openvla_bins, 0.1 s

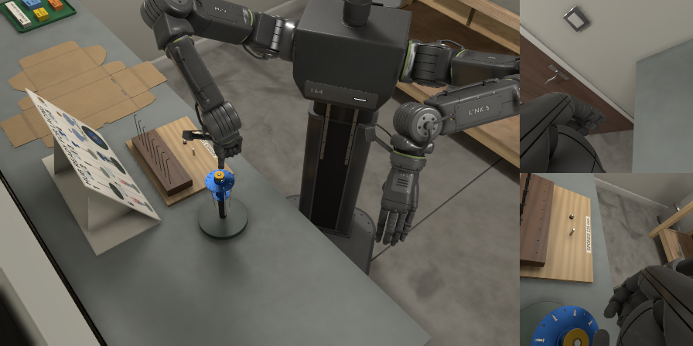R -93 -22 1260, -2 83 56, 7 -56 82, 6, tips 14 26 90, 15 53 91, 6 37 62, -9 34 55, -18 33 50. L 245 89 989, 0 65 76, 29 -73 62, 81, tips 13 10 103, 18 -89 104, 3 -90 105, -11 -90 102, -24 -88 86. Base. Camera 1155, 0 -65 -76

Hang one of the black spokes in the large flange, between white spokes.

120 127 132 131 149 152 21 128 128 128 128 128 128 128 128 128 128 128 128 128 128 128 128 128 128 128 128 128 255 128 128 128 128 128 128 128 128 128 128 128 128 128 128 128 128 128 128
